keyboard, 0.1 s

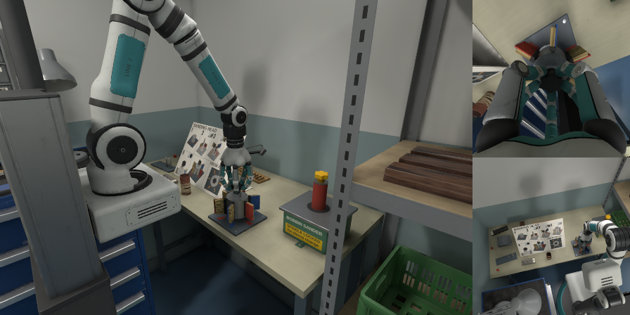R -6 390 820, 2 100 2, -63 2 -78, 36, tips 0 -26 147, 23 -7 147, 15 20 147, -15 22 147, -26 -10 147. Base. Camera 526, -1 33 95, 100 2 0

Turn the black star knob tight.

> q4 x1 middle 0 1 0 ring 0 1 -1
